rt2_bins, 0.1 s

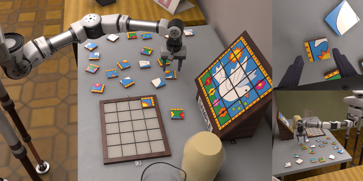R 890 -189 53, 0 -1 -100, -89 46 -1, 59. Base. Camera 302 -1007 960, 30 61 -73, 90 -44 -1

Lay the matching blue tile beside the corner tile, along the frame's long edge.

0 128 128 122 128 128 128 118 128 128 128
